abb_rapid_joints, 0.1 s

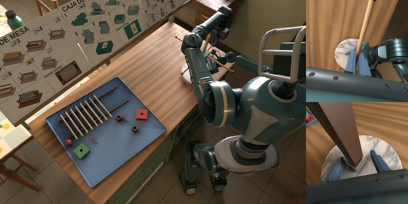R joints 50 12 -67 70 96 -46 -59, 497 119 860, 3 85 -52, 100 -4 0, 67. L joints 94 9 -92 58 -86 91 2, 565 39 1012, 0 0 -100, -74 -67 0, 9. Torso joints 412. Base. Camera -382 544 1916, 53 -10 -84, -11 -99 4
T_ROB_R: MoveAbsJ [49.9,12.4,-66.7,69.8,96.3,-45.6,-58.8], vmax, fine, tool0;
T_ROB_R: g_MoveTo 66.5;
T_ROB_L: MoveAbsJ [94.3,8.6,-91.7,58.3,-85.8,91.3,2.2], vmax, fine, tool0;
T_ROB_L: g_MoveTo 8.7;
Set_torso [412.0];
Set_base [0.0,0.0,0.0];

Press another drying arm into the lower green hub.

T_ROB_R: MoveAbsJ [49.7,11.7,-68.4,67.5,94.4,-45.8,-58.8], vmax, fine, tool0;
T_ROB_L: MoveAbsJ [94.3,8.2,-91.7,57.0,-85.6,91.6,1.3], vmax, fine, tool0;
T_ROB_L: g_MoveTo 0.0;
Set_torso [410.6];
Set_base [0.2,0.1,0.0];
